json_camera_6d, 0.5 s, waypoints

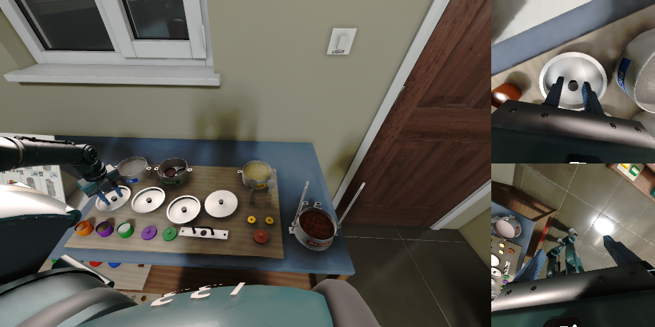R 448 170 158, -1 73 68, 62 54 -57, 110. L -489 126 724, 0 73 68, 61 -54 58, 36. Base. Head 23 43. Camera 612, 0 -73 -68
{"right": {"position": [0.448, 0.170, 0.158], "rotation": [0.784, -0.419, 0.457, 0.620, 0.539, -0.570], "gripper": 0.110}, "left": {"position": [-0.489, 0.126, 0.724], "rotation": [-0.791, -0.420, 0.445, 0.612, -0.537, 0.581], "gripper": 0.036}, "base": [0.000, 0.000, 0.000], "head": [0.401, 0.750]}

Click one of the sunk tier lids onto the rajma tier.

{"right": {"position": [0.448, 0.170, 0.158], "rotation": [0.784, -0.419, 0.457, 0.620, 0.539, -0.570], "gripper": 0.110}, "left": {"position": [-0.488, 0.126, 0.723], "rotation": [-0.791, -0.421, 0.445, 0.612, -0.537, 0.580], "gripper": 0.000}, "base": [0.000, 0.000, 0.000], "head": [0.398, 0.749]}
